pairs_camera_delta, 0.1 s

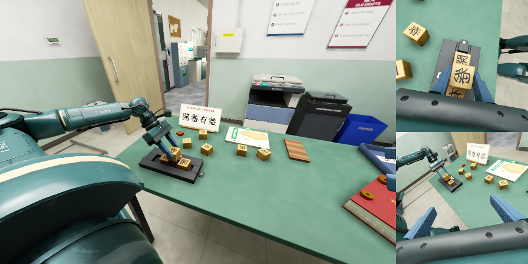R 302 51 198, -58 4 81, 79 -23 57, 110. L -99 76 530, 56 79 25, -35 49 -80, 42. Base. Camera 442, 0 -85 -53

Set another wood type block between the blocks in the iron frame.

R: position x=+0 y=+0 z=+0 | L: position x=+0 y=+3 z=+2 rotation rx=+0.0 ry=-0.1 rz=+0.0 grip=-10 | base forward=+0 left=+0 turn_left=+0.0
